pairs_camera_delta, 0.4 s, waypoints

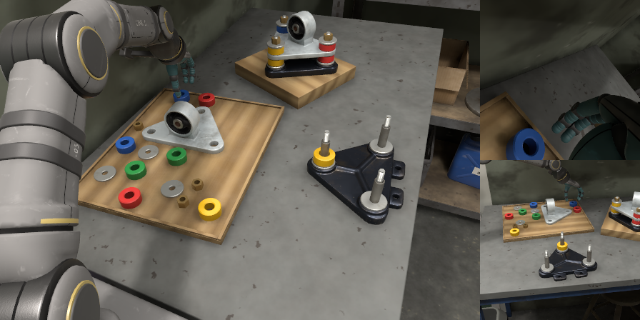R -133 -175 887, 5 74 67, 28 -65 71, 50, tips 13 8 105, 20 71 105, 5 71 105. Base. Camera 516, -6 -74 -67

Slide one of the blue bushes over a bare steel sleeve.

position x=-11 y=+3 z=+16 rotation rx=+0.4 ry=+0.1 rz=+0.2 grip=+1 thumb thumb_x=+0 thumb_y=+0 thumb_z=+0 index index_x=+0 index_y=+0 index_z=+0 middle middle_x=+0 middle_y=+0 middle_z=+0 | base forward=+0 left=+0 turn_left=+0.0
